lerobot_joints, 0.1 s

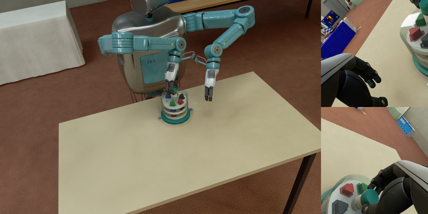R joints 126 1 -105 111 93 -102 154, 413 -25 162, 0 0 -100, 64 -77 0, 26, tips 15 25 124, 24 66 125, 6 66 124. L joints 116 50 -113 125 60 -50 57, 483 136 111, 0 0 -100, -85 53 0, 29, tips 15 -24 124, 24 -69 125, 7 -69 125. Torso joints 234. Base. Camera 1399 -414 941, -74 23 -64, 38 92 -10
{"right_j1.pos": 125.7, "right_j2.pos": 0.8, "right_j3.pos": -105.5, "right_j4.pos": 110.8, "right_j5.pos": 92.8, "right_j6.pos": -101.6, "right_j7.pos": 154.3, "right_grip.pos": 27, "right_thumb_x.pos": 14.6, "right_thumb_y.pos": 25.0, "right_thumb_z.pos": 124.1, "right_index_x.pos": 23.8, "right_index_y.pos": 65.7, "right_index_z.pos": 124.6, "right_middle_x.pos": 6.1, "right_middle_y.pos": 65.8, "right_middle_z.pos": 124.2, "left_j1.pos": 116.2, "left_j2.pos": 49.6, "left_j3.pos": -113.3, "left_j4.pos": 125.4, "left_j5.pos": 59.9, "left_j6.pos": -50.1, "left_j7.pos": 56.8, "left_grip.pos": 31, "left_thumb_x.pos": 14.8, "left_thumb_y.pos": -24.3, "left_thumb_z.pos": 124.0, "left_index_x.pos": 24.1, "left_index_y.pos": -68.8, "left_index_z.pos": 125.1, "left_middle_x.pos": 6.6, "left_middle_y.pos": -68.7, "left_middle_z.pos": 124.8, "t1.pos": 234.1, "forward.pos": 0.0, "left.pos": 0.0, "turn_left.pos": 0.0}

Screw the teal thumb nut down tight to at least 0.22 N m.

{"right_j1.pos": 123.4, "right_j2.pos": -3.0, "right_j3.pos": -106.0, "right_j4.pos": 99.4, "right_j5.pos": 103.6, "right_j6.pos": -107.2, "right_j7.pos": 168.6, "right_grip.pos": 11, "right_thumb_x.pos": 18.0, "right_thumb_y.pos": 45.0, "right_thumb_z.pos": 118.2, "right_index_x.pos": 22.6, "right_index_y.pos": 58.3, "right_index_z.pos": 122.7, "right_middle_x.pos": 6.0, "right_middle_y.pos": 59.8, "right_middle_z.pos": 122.2, "left_j1.pos": 116.1, "left_j2.pos": 49.5, "left_j3.pos": -113.3, "left_j4.pos": 125.3, "left_j5.pos": 59.9, "left_j6.pos": -50.0, "left_j7.pos": 56.8, "left_grip.pos": 31, "left_thumb_x.pos": 15.1, "left_thumb_y.pos": -24.8, "left_thumb_z.pos": 124.1, "left_index_x.pos": 24.1, "left_index_y.pos": -68.8, "left_index_z.pos": 125.1, "left_middle_x.pos": 6.5, "left_middle_y.pos": -68.8, "left_middle_z.pos": 124.7, "t1.pos": 234.7, "forward.pos": 0.0, "left.pos": 0.0, "turn_left.pos": 0.0}
